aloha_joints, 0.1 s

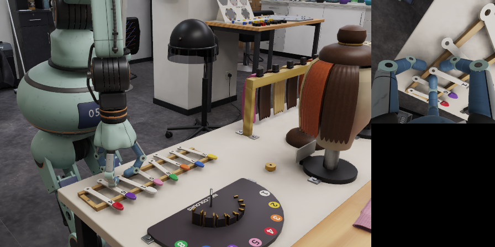R joints 24 41 116 12 16 -41, 368 -177 8, 0 0 -100, 99 11 0, 28, tips 0 -22 133, 19 11 132, -19 11 133. Torso joints 274. Base. Camera 995 -645 448, -62 70 -36, 75 67 1
[0.414, 0.710, 2.030, 0.209, 0.285, -0.723, 0.19, 0.000, -0.022, 0.133, 0.019, 0.011, 0.132, -0.019, 0.011, 0.133, 0.274, 0.000, 0.000, 0.000]

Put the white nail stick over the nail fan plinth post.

[0.414, 0.713, 2.029, 0.207, 0.284, -0.722, 0.13, 0.000, -0.017, 0.133, 0.015, 0.009, 0.133, -0.015, 0.008, 0.133, 0.274, 0.000, 0.000, 0.000]
